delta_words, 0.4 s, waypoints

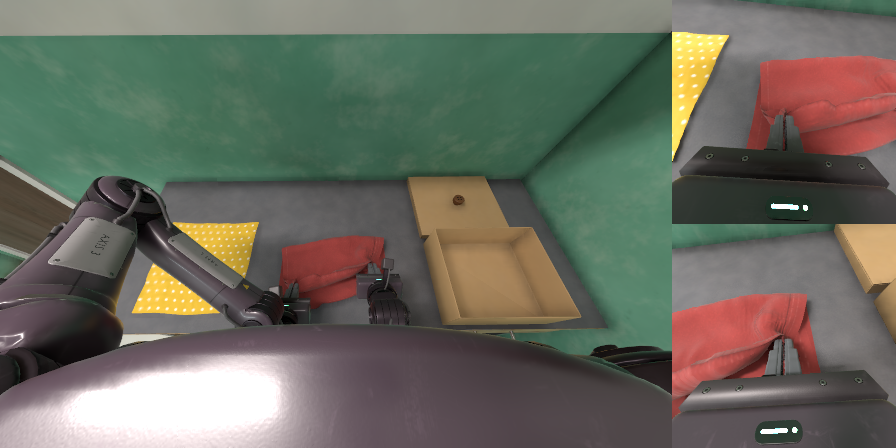R 108 631 239, 0 66 75, 100 0 0, 3. L -118 626 177, 0 66 75, 100 0 0, 3. Base. Head 0 58. Camera 671, 0 85 53, 100 0 0

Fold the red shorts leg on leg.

R left 1 down 5 near 6 tipaway 1 close 1 L down 7 near 6 tipaway 1 close 1 B500500500
